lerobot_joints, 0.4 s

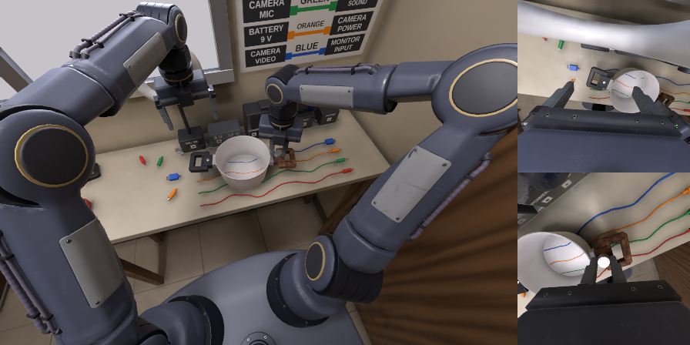R joints 27 19 41 107 -35 68 -122, 412 -218 900, 0 0 -100, -48 -88 0, 24. L joints -38 43 -11 59 -10 88 30, 514 -5 1004, 0 0 -100, 0 -100 0, 110. Torso joints 408. Camera 39 -25 1409, 52 -18 -83, -33 -94 0
{"right_j1.pos": 26.9, "right_j2.pos": 19.0, "right_j3.pos": 41.2, "right_j4.pos": 106.9, "right_j5.pos": -35.0, "right_j6.pos": 68.0, "right_j7.pos": -122.1, "right_grip.pos": 21, "left_j1.pos": -37.6, "left_j2.pos": 43.1, "left_j3.pos": -10.5, "left_j4.pos": 59.4, "left_j5.pos": -10.3, "left_j6.pos": 88.0, "left_j7.pos": 30.5, "left_grip.pos": 100, "t1.pos": 407.8}

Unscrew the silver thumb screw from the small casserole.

{"right_j1.pos": 28.3, "right_j2.pos": 19.5, "right_j3.pos": 43.0, "right_j4.pos": 106.8, "right_j5.pos": -35.6, "right_j6.pos": 68.4, "right_j7.pos": -134.0, "right_grip.pos": 31, "left_j1.pos": -37.6, "left_j2.pos": 43.1, "left_j3.pos": -10.5, "left_j4.pos": 59.3, "left_j5.pos": -10.3, "left_j6.pos": 88.1, "left_j7.pos": 30.5, "left_grip.pos": 100, "t1.pos": 407.8}
